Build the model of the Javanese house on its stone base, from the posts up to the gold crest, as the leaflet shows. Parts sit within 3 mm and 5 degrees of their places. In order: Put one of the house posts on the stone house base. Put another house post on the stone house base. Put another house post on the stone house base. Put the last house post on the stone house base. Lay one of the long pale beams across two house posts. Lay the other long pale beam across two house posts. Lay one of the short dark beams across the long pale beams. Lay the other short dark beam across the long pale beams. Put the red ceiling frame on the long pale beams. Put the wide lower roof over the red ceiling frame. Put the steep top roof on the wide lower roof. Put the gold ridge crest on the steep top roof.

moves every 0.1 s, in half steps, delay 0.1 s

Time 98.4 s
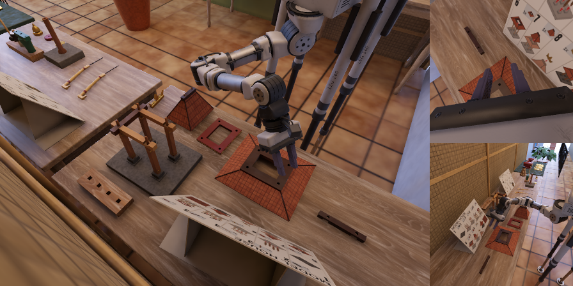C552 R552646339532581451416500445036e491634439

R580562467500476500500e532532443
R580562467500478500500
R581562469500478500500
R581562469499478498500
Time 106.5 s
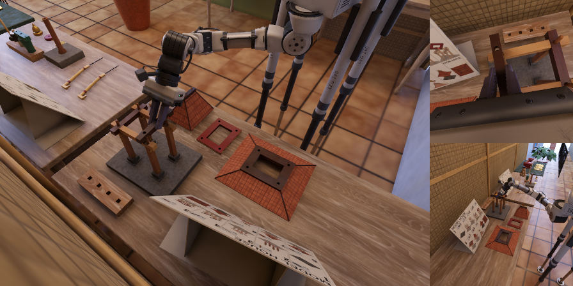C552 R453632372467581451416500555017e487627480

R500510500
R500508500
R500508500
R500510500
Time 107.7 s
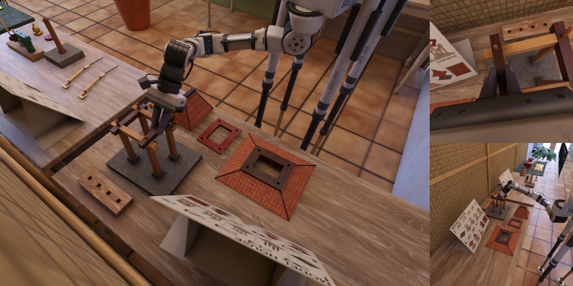C552 R453638372467580450416500555017e487631481

R500500500
hold
hold
R500500500499500498500
hold
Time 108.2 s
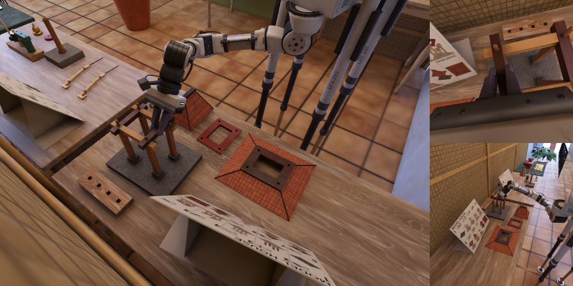C552 R453639372467581451416500555017e487631481

R500502500
hold
hold
hold
R500498500502500499500
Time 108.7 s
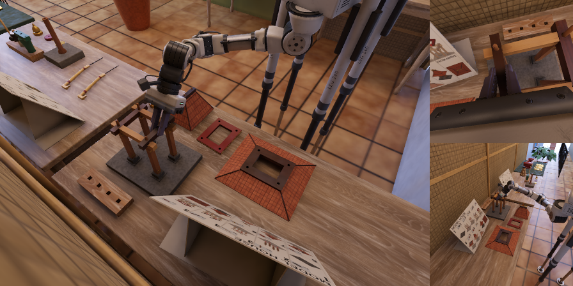C552 R453639372468581450416500555017e487631481

hold
R501498502
hold
hold
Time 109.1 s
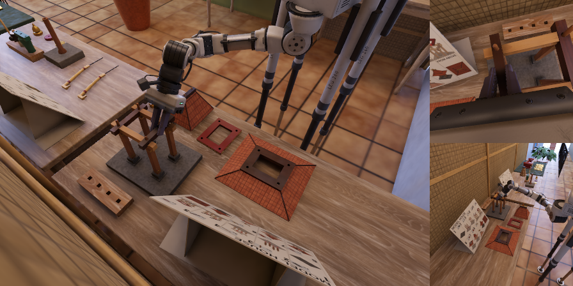C552 R453639372468581451416500555017e487630480

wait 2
R499502498497500502500
hold
R500504500
hold
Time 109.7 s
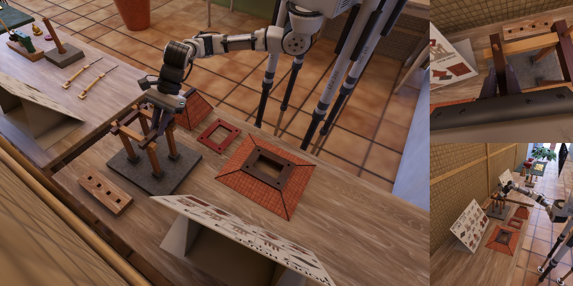C552 R453639372467580450416500555017e488631481

R500504500
R500504500
R500506500
R502506499
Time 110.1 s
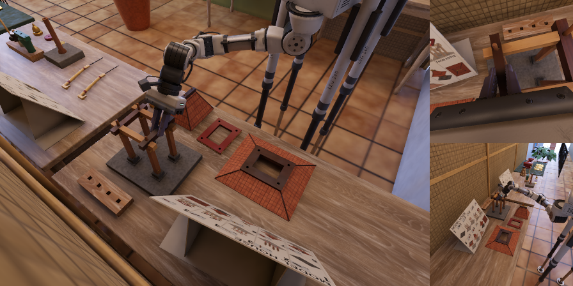C552 R453640372467580450416500555017e488632481

R502506499
R500506500
R500508500503500501500
R500506500
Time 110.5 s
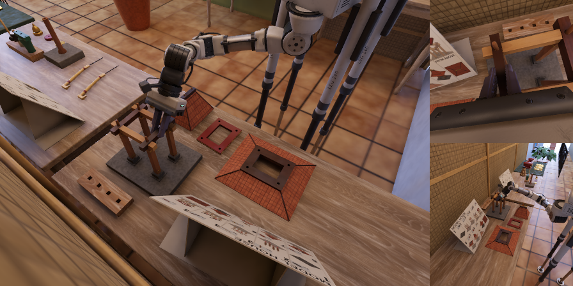C552 R453641372467580450416500555017e488633481

hold
hold
R500500500500500500519
hold
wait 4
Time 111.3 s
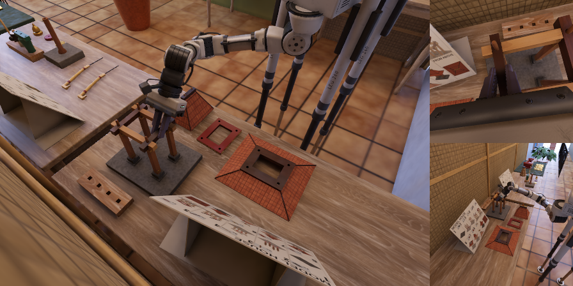C552 R453642372467581451416499555017e488632481

hold
hold
hold
hold
R504490507
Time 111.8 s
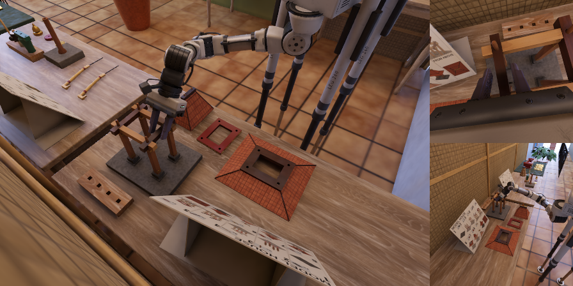C552 R453642372467581451416499555036e488632481

R510476515
R522458527500508500500
R532446533502518499500
R537448530502528499500
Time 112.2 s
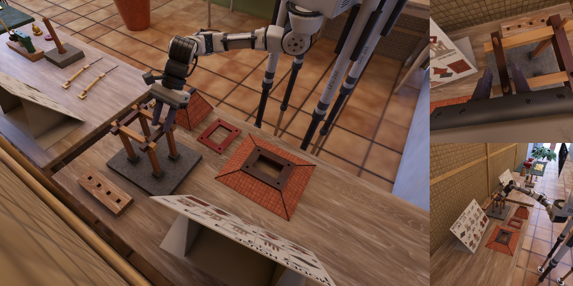C552 R456637375466581451418499557036e488630483

R537462525502536499503
R534474520502538499500
R533480514502538499504e492460486
R533486514502538499500e494436490
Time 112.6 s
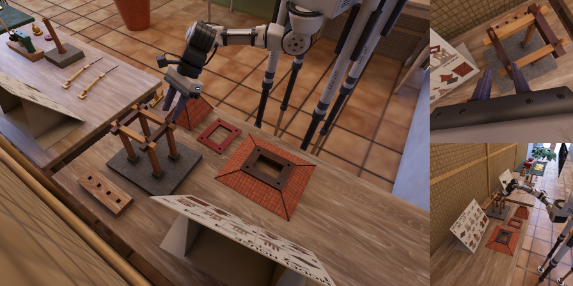C552 R465627381455581463437500577039e487622483

R533492514502538499500e498416497
R534498516501538497500e503412496
R534506516501538497500e507410492
R534514516501538497500e509416488
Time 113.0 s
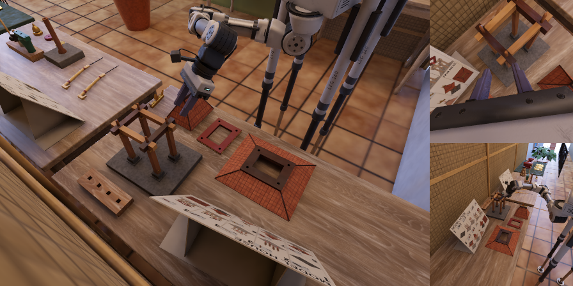C552 R473626384447582478461500592040e486606481

R534518516501538497503e513420482
R537526516501540497500e514426476
R537534516502538499504e510448469
R536544515500538500500e500484463
